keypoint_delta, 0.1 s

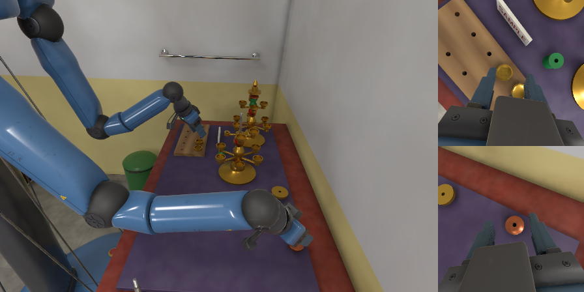R 211 512 405, 56 74 37, 55 0 -84, 58. L -77 499 901, 37 88 30, 63 0 -78, 49. Base. Camera 596, 1 54 84, 100 -2 0

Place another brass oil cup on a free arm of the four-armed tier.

R500500500 L498511511498501499497500499 B500500500
